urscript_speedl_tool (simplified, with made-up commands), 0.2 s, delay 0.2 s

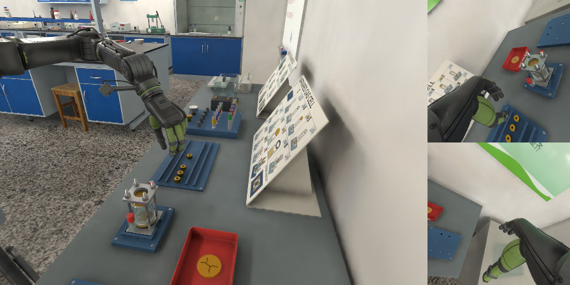R -298 43 43, 0 100 0, 90 0 -44, 96, tips 15 -12 123, 21 106 124, 4 106 125, -13 107 122, -28 104 102. L -114 327 568, 9 100 1, -72 6 69, 29, tips 15 -23 125, 24 -67 125, 6 -68 125, -10 -40 66, -21 -39 59. Base. Camera 467, 1 48 88, 100 -1 0

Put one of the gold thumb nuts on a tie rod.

right: speedl(in_tool([0.000, 0.000, 0.000, 0.00, 0.00, 0.00]), a=5)
right: rq_move(0)
right: set_thumb([0.000, 0.000, 0.000])
right: set_index([0.000, 0.000, 0.000])
right: set_middle([0.000, 0.000, 0.000])
right: set_ring([0.000, 0.000, 0.000])
right: set_little([0.000, 0.000, 0.000])
left: speedl(in_tool([-0.010, 0.035, 0.178, 0.10, -0.04, 0.42]), a=5)
left: rq_move(186)
left: set_thumb([0.000, 0.014, 0.005])
left: set_index([0.002, -0.008, 0.002])
left: set_middle([0.000, -0.013, 0.002])
left: set_ring([0.005, 0.003, 0.005])
left: set_little([-0.002, 0.000, 0.005])
set_base([0.000, 0.000, 0.00])
